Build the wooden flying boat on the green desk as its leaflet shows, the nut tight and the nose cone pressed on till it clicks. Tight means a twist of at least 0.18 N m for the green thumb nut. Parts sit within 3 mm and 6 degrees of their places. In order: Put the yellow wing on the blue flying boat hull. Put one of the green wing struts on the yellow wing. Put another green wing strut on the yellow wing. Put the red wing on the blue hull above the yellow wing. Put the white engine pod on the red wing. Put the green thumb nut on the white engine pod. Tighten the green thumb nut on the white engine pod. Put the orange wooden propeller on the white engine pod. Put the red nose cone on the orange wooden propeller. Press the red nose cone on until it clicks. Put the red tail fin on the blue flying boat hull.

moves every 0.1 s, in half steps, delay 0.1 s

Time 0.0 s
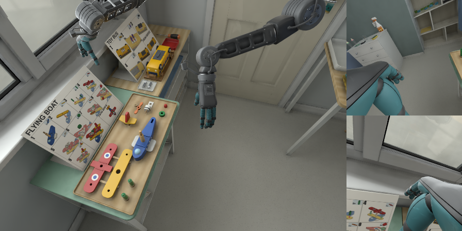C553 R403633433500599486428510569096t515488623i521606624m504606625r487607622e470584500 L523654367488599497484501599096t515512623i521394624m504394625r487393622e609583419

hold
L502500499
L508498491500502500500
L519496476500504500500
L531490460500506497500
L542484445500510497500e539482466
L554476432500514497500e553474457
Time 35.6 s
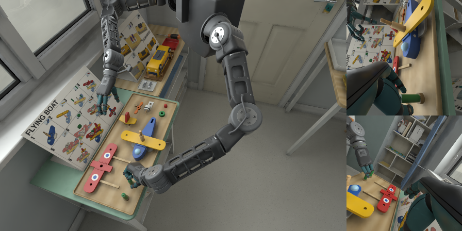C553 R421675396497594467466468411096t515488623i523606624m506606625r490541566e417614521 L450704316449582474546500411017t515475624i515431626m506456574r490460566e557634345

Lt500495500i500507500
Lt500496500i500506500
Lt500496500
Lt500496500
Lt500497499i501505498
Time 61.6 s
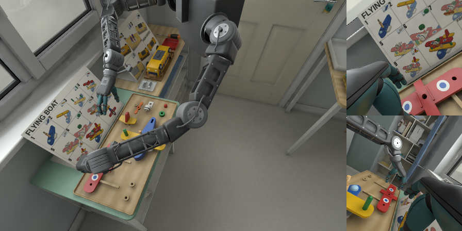C553 R421675396497594467466468411096t515488623i523606624m506606625r490541566e417614521 L410699328498600501595502470067t515494624i523412626m507412625r490460566e511642358

hold
L500504497
hold
hold
L500510500
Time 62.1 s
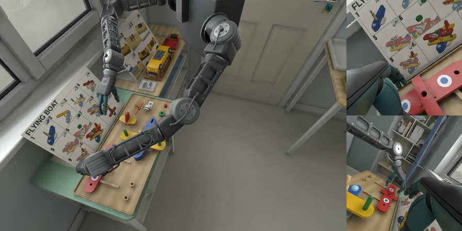C553 R421675396497594467466468411096t515488623i523606624m506606625r490541566e417614521 L408704327500600499595500469067t515494624i523412626m507412625r490460566e507641361

L502522499
L500528500
L500528500
L498524501
L500520500
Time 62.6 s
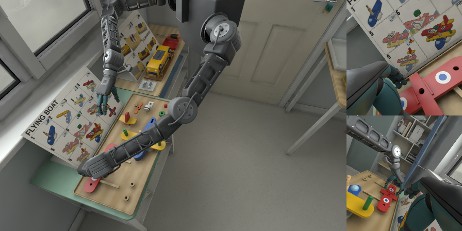C553 R421675396497594467466468411096t515488623i523606624m506606625r490541566e417614521 L408709327500600499595500469067t515494624i523412626m507412625r490460566e505642363

L500512500
hold
hold
hold
Lt500487500i500511500m500512500
hold
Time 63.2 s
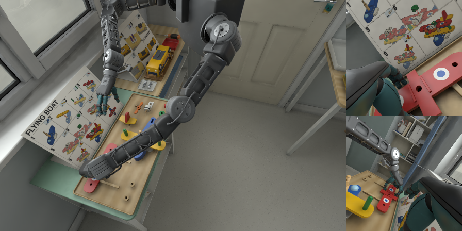C553 R421675396497594467466468411096t515488623i523606624m506606625r490541566e417614521 L408711327500600499595500469067t515494624i523412626m507412625r490460566e503642364

Li500511500m500510500
Lt501493499i500501499m500502499
Lt502478496i499507498m499508497r500500497
Lt503465490i499514497m499515495
L500494500i499516497m499517495r500500497
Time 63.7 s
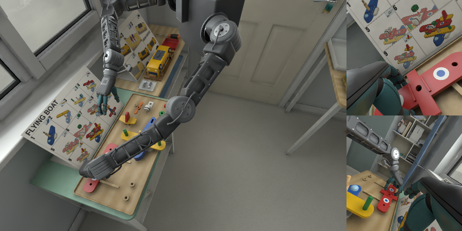C553 R421675396497594467466468411096t515488623i523606624m506606625r490541566e417614521 L408711327500600499595500469048t515484624i523421625m506421625r490460565e503642364

L500486500t503465490i499520497m500520495r500500497
L500476500t502467491i498519497
L500470500t502469491i498517497m500518495r500500497
L500468500t502472493i499513498m499514497r500499497
L500472500t501477495i499511498m499512497
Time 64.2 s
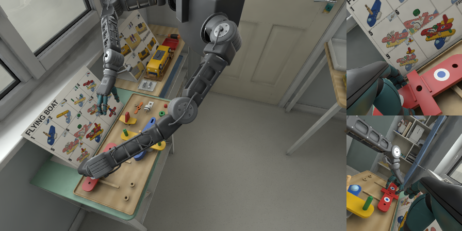C553 R421675396497594467466468411096t515488623i523606624m506606625r490541566e417614521 L408707327500600499595500469046t515483624i523422625m507422625r490460560e505642362

L500480500503500500500t501480496i499509499m499510498r500499498
Lt500482497i499508499m500509498r500499498
Lt500484497i500508499
Lt500483497r500499499
Lt501479496i500510499m500511498r500499499
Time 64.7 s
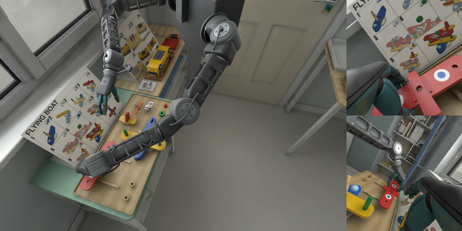C553 R421675396497594467466468411096t515488623i523606624m506606625r490541566e417614521 L408703327500600500595500469047t515484624i523422625m506422625r490458556e507641361

L500496500t501476495i499511498m500512497
L508482503500492500500t502475495
L519468510500484500500t502476495
L535460520500472500500e592514457
L545456527503464500500m499512497
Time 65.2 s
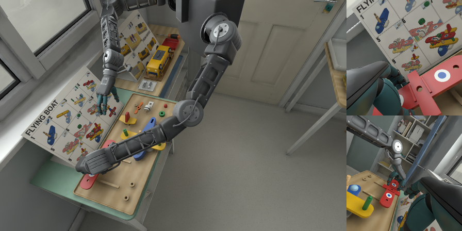C553 R421675396497594467466468411096t515488623i523606624m506606625r490541566e417614521 L410700328499600500596501474046t514484624i524422625m507422625r490457556e512643359

L549456529503458500500
L547454530504458502500
L547454533504458502500
L547454533504458502500
L547456530503458500500
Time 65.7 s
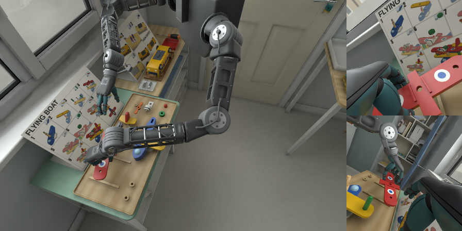C553 R421675396497594467466468411096t515488623i523606624m506606625r490541566e417614521 L421689335498600501600501507046t514484624i524422625m506422625r490457556e535643350

L549456529503458500500
L549458529503458500500
L550464530503458500500
L552472532503458500500
L553478534503458500500
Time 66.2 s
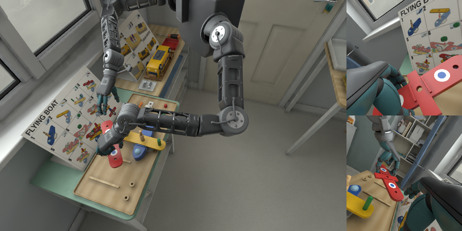C553 R421675396497594467466468411096t515488623i523606624m506606625r490541566e417614521 L434679343497600502591502542046t514484624i524422625m506422625r490457556e548639347

L554486535503458500500
L557492535503458500500
L558498537503460500500
L560502535503460500500
L560504538503458500500
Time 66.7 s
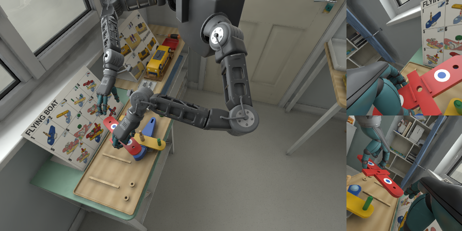C553 R421675396497594467466468411096t515488623i523606624m506606625r490541566e417614521 L448676352496600502570502572046t514484624i524422625m506422625r490457556e556638346

L561506537503458500500
L560506538503458500500
L557510535503460500500
L543520529503470500500e504508505
L529528518502480499500
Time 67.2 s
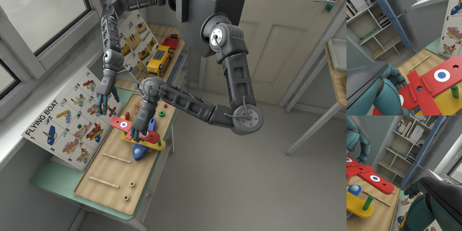C553 R421675396497594467466468411096t515488623i523606624m506606625r490541566e417614521 L463677361494600502540501592046t514484624i524422625m506422625r490457556e560639347

L514522507
hold
L500500500502500499500
hold
hold
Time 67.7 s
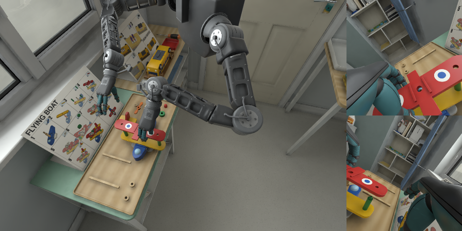C553 R421675396497594467466468411096t515488623i523606624m506606625r490541566e417614521 L467681363494600502532500595046t514484624i524422625m506422625r490457556e560640348

hold
L500506500
L500514500499500498500
L500520500
L500522500
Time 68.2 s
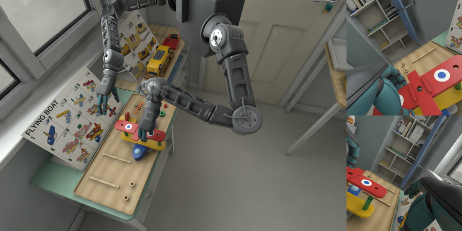C553 R421675396497594467466468411096t515488623i523606624m506606625r490541566e417614521 L467682363495600502532500595046t514484624i524422625m506422625r490457556e560641348

L500526500
L500526500
L500518500
hold
L500500500
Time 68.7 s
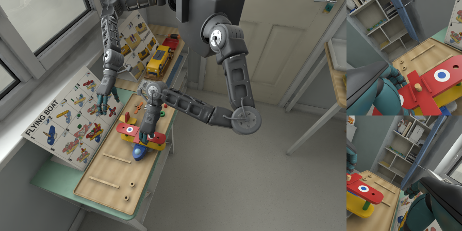C553 R421675396497594467466468411096t515488623i523606624m506606625r490541566e417614521 L467688363495600502532500595046t514484624i524422625m506422625r490457556e561642349

hold
Lt503476495
L500502500
L500506500
L499510498
L499510498
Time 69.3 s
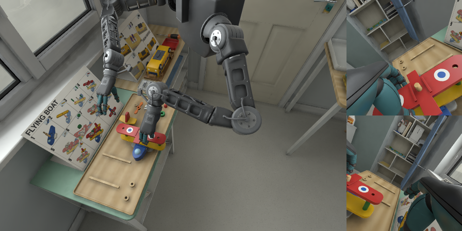C553 R421675396497594467466468411096t515488623i523606624m506606625r490541566e417614521 L467689363495600502532500595047t515484624i524422625m506422625r490457556e561643349

L500510500
L500508500500498500500
L500506500
hold
L500502500
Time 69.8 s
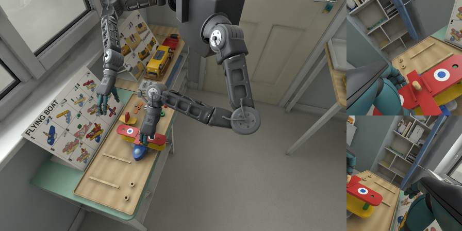C553 R421675396497594467466468411096t515488623i523606624m506606625r490541566e417614521 L467691363495600502531500595046t515484624i524422625m506422625r490457556e561644349

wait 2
Lt501487498i499506499m500506499
Lt501500500i500500501m500501500
Lt500502500i500498500m500498500
Lt500504500i500496500m500496500
Lt500509500i500490500m500490500r500501503
Lt500509500i500492500m500492500r500501505
Lt500505500i500496500m500496500r500501506
Lt500501500r500501506
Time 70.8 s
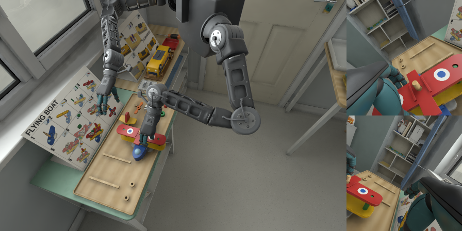C553 R421675396497594467466468411096t515488623i523606624m506606625r490541566e417614521 L467691363495600502531500595065t515493624i524413626m507413625r490458558e561644349

Lr500501505
hold
hold
L500498500r500500501
L500488500
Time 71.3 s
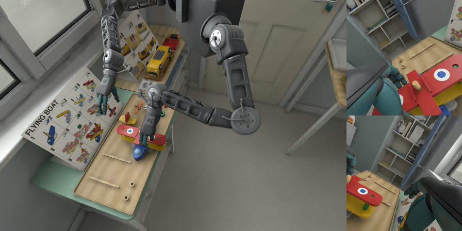C553 R421675396497594467466468411096t515488623i523606624m506606625r490541566e417614521 L467691363495600502531500595067t515494624i524413626m507413625r490459565e561644349

L500470500
L499456508502506499500
L496452522503518500500
L494460539506528500500t500495500i500510500m500505500
L492474549510534499500
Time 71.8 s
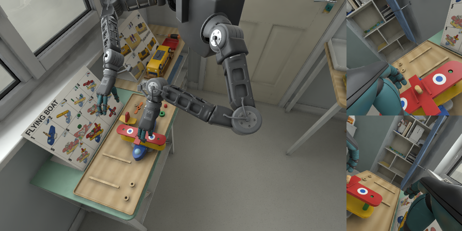C553 R421675396497594467466468411096t515488623i523606624m506606625r490541566e417614521 L466682366495600504538498592066t515494624i524413626m507413625r490459566e561642348

L492482552513536497500t500495500i500504500m500505500
L491486550515536493500t500496500i500502500m500505500
L491486548516534491500t500496500
L490488546518534493500t500496500m500503500
L491490545517536496500t500494500i500504500m500503500e492492497
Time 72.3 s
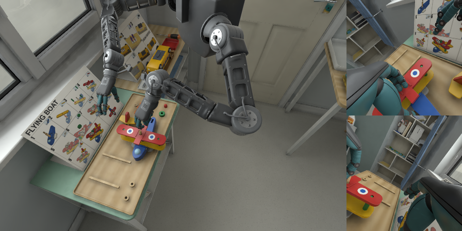C553 R421675396497594467466468411096t515488623i523606624m506606625r490541566e417614521 L464678379503599516563486576050t515487624i524422626m506421625r490459566e559640348

L493494543516536497500t500498500i500500499m500501500
L493498543514536501500i500499500
L493502543514536504500
L494508545512538508500
L495514544512536511500
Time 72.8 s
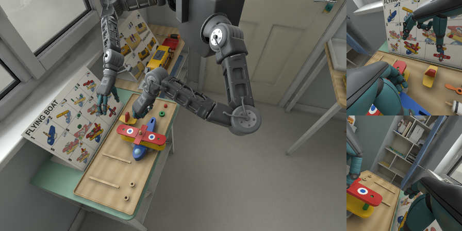C553 R421675396497594467466468411096t515488623i523606624m506606625r490541566e417614521 L463677391510596526583478551047t515484624i524422626m506423625r490459566e558640347

L495522544510536515500
L495528544507534518500
L494534545503534519500
L494538548501532520500
L494540548502534517500
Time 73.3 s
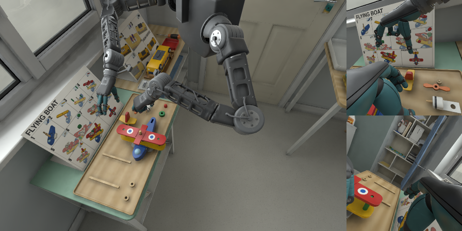C553 R421675396497594467466468411096t515488623i523606624m506606625r490541566e417614521 L461684402505596529597488522047t515484624i524422626m506423625r490459566e562641348

L495540546505536512500
L493540543507538508500
L491540545510538505500
L490538543510538505500
L493538543508538503500
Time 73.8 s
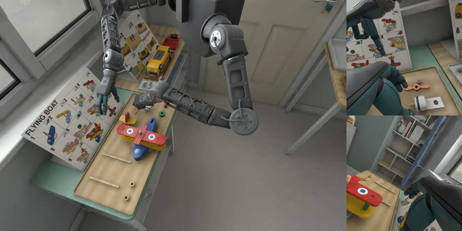C553 R421675396497594467466468411096t515488623i523606624m506606625r490541566e417614521 L459694413507594532599497490047t515484624i524422626m506423625r490459566e561646351

L495538536505534503500
L495540525504524502500
L498532513504512502500
L500518506
hold
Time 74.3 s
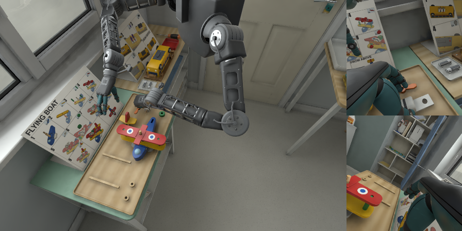C553 R421675396497594467466468411096t515488623i523606624m506606625r490541566e417614521 L458702420511593535595500469047t515484624i524422626m506423625r490459566e556652354

hold
hold
L500510497
L500520497
L500528497
L499526498
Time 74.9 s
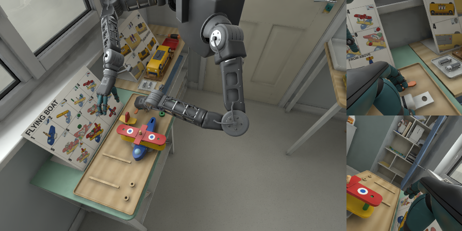C553 R421675396497594467466468411096t515488623i523606624m506606625r490541566e417614521 L458705420511593535595500469047t515484624i524422626m506423625r490459566e556653354

L499524498
L500520500
hold
hold
L500500500
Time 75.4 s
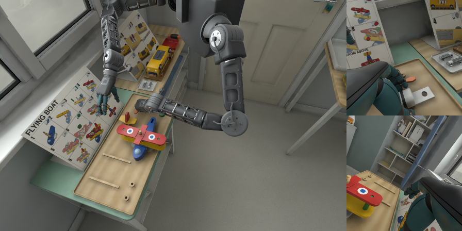C553 R421675396497594467466468411096t515488623i523606624m506606625r490541566e417614521 L458710420511593535595500469047t515484624i524422626m506423625r490459566e556654356

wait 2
Lt500488500i500513500m500512500
hold
Lt500495500i500505500m500504500
Lt500495499i500503499m500502499r500500499
Lt501486497i499506498m500505498r500500497
Lt502479494i499511497m499510497
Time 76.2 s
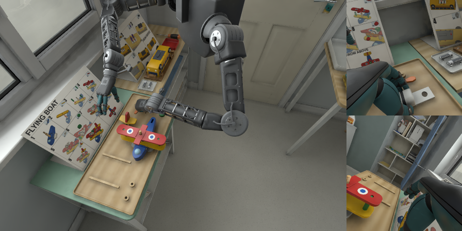C553 R421675396497594467466468411096t515488623i523606624m506606625r490541566e417614521 L458710420511593535595500469030t515476625i524431626m507431625r490459566e556654356

L500496500m499509497r500500497
L500486500t502479494i499512497m499511497r500500497
L500476500m500511496
L499470498r500500497
L500472500
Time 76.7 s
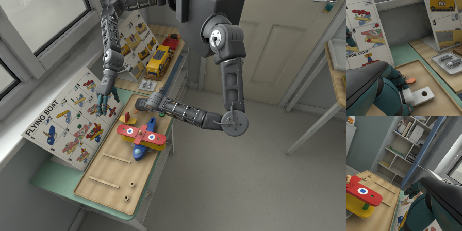C553 R421675396497594467466468411096t515488623i523606624m506606625r490541566e417614521 L458707420511593535595500469026t515474624i524433625m506433625r490459561e556654355

L500476500r500499497
L500484500
hold
Lt502480494i498511497m499509497r500499498
hold
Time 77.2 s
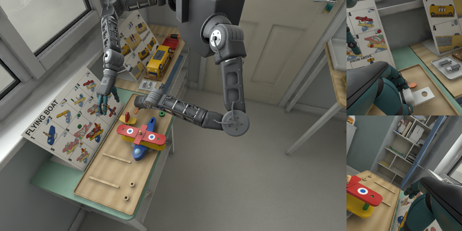C553 R421675396497594467466468411096t515488623i523606624m506606625r490541566e417614521 L458702420511593535595500469026t515474624i524433625m507433625r490458557e556652354

hold
L499484490
L499466477
L496446450
L495438427499500498500
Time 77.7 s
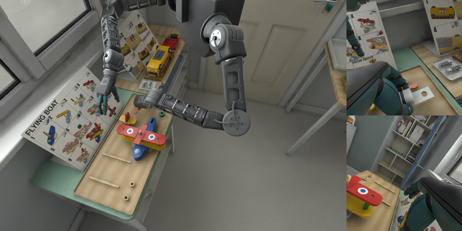C553 R421675396497594467466468411096t515488623i523606624m506606625r490541566e417614521 L458699418511593535595500469026t515474624i524433625m506433625r490458556e556650353

L493430416
L493430413
L492432409
L494440405499500498500
L493450397
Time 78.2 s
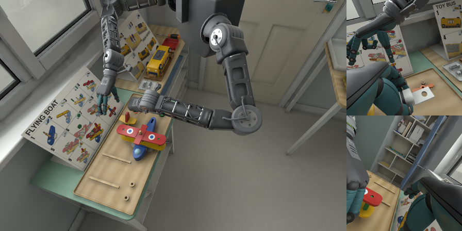C553 R421675396497594467466468411096t515488623i523606624m506606625r490541566e417614521 L457683398512593534595499469026t515474624i524433625m506433625r490458556e560638346

L493462395
L492474390
L492484390498500501500
L492494390
L492498396497498500500
